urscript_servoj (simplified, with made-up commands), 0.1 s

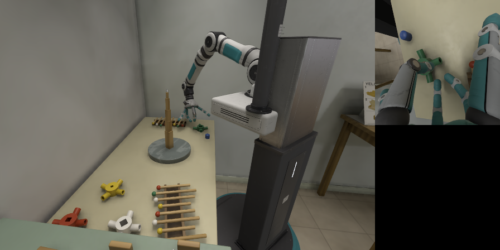R joints 1 63 79 6 65 16, 562 14 71, -45 11 -89, 83 -33 -46, 32, tips 0 -24 147, 112 -36 130, 14 19 147, -14 19 147, -113 -37 129. Torso joints 700. Base. Camera -415 747 576, 75 -52 -41, -57 -82 0
servoj([0.0230, 1.1067, 1.3713, 0.1105, 1.1318, 0.2744])
rq_move(203)
set_thumb([0.000, -0.024, 0.147])
set_index([0.112, -0.036, 0.130])
set_middle([0.014, 0.019, 0.147])
set_ring([-0.014, 0.019, 0.147])
set_little([-0.113, -0.037, 0.129])
set_torso([0.700])
set_base([0.000, 0.000, 0.0000])

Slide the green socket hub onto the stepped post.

servoj([0.0189, 1.1299, 1.3893, 0.1149, 1.0909, 0.2718])
set_index([0.113, -0.037, 0.128])
set_middle([0.014, 0.019, 0.146])
set_ring([-0.015, 0.019, 0.146])
